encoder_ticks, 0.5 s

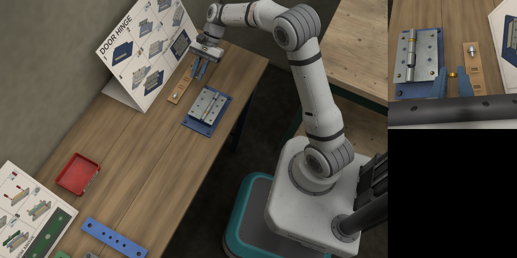R joints 36 36 96 38 74 -137, 543 -184 946, 10 66 -74, 99 -15 0, 16. Torso joints 462. Camera 314 563 2069, 13 -43 -89, -94 -34 2
2455,2462,3136,2484,2895,492,16,462

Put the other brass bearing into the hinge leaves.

2472,2356,3339,2493,2829,419,14,462
